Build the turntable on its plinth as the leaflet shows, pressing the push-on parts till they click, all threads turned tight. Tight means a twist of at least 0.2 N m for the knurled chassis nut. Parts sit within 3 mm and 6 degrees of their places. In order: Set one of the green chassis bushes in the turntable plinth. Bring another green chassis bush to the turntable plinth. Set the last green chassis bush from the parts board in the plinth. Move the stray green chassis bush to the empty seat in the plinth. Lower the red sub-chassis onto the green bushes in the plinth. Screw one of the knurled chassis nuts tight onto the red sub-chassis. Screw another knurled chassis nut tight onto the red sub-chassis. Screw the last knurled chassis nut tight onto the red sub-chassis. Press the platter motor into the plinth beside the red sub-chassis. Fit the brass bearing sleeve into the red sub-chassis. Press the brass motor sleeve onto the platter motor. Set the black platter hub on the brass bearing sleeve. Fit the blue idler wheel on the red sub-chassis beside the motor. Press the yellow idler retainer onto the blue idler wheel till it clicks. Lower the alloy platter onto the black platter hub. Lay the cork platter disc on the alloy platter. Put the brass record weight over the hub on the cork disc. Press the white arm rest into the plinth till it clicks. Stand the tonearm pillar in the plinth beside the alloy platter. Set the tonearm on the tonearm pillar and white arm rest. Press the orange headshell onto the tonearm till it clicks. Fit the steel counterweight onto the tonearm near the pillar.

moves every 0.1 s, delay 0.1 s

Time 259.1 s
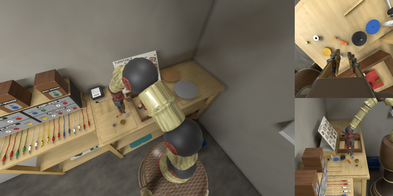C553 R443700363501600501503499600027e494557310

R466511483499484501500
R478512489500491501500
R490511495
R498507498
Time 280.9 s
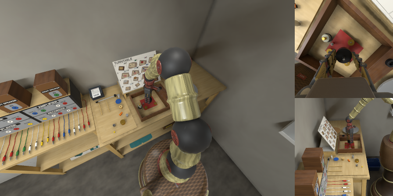C553 R503699395500600500539500592056e523555324

R501504498
hold
hold
R500499499500500500516
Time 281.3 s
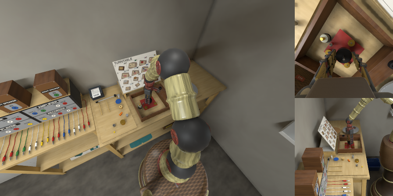C553 R503701394500600501539500592056e523556324

hold
hold
hold
hold
hold
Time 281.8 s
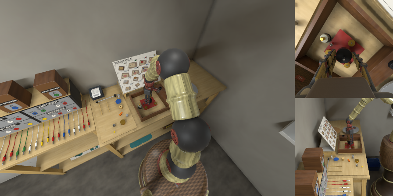C553 R503701394500600500539500592064e522556325

R501498499
hold
R500493499
R499484499
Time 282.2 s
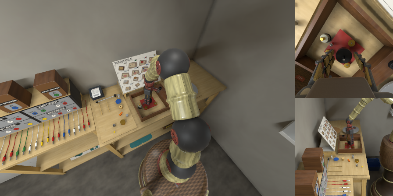C553 R503701394500600500539500592072e523556324

R488480499
R469485498
R454493499
R449498499
